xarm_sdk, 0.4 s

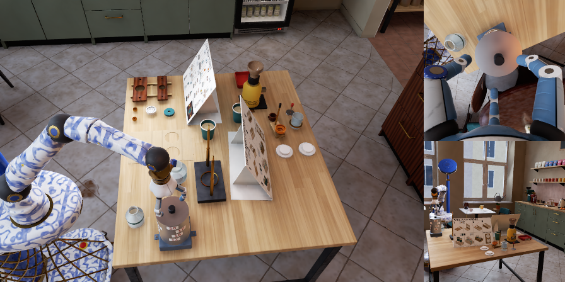R 602 -81 1047, 4 2 -100, 60 -80 1, 88, tips 0 -53 147, 45 26 147, -45 26 147. Base. Camera 687 -707 2106, 7 64 -76, 100 -8 2
arm.set_servo_cartesian([602.0, -80.7, 1046.8, 179.4, -2.4, 36.7])
arm.set_gripper_position(529)
arm.move_thumb(0.0, -52.9, 146.9)
arm.move_index(44.9, 25.9, 146.9)
arm.move_middle(-45.0, 25.7, 146.6)
base.move(0.0, 0.0, 0.0)

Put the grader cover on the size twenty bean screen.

arm.set_servo_cartesian([523.0, -71.0, 1096.6, 179.6, -2.2, 36.7])
arm.set_gripper_position(663)
arm.move_thumb(0.0, -63.2, 146.8)
arm.move_index(54.6, 31.2, 146.8)
arm.move_middle(-54.2, 31.5, 146.5)
